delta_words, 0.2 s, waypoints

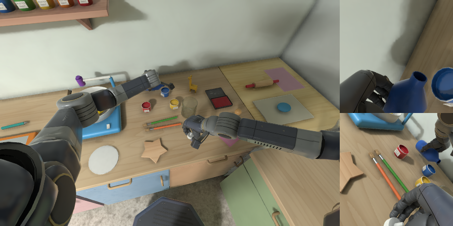R 91 596 319, 0 100 0, -63 0 78, 21, tips 16 28 124, 21 64 125, 4 64 126, -12 57 122, -28 60 109. L -110 607 651, -31 93 22, -18 17 -97, 48, tips 16 -16 124, 21 -80 125, 3 -79 125, -13 -74 121, -27 -72 109. Camera 671, 0 80 59, 100 0 0

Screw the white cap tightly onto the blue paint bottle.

R right 19 up 42 away 1 ccw 6 close 15t502523492i500486495m500490496r500500500l500500500 L up 1 tipleft 1 close 15t502464489i500521496m500513497r500503499l500500500
